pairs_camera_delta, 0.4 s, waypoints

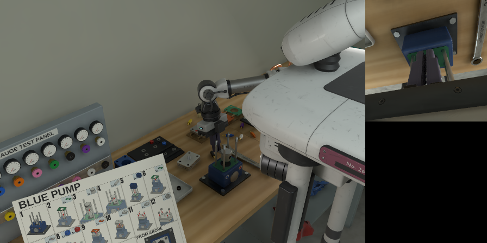R 123 97 1344, 18 90 40, 73 -39 56, 4. Base. Camera 1751, -3 -84 -54

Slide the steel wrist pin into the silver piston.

position x=+3 y=+2 z=-3 rotation rx=+0.2 ry=-0.1 rz=+0.1 grip=-3 | base forward=-1 left=+0 turn_left=+0.0
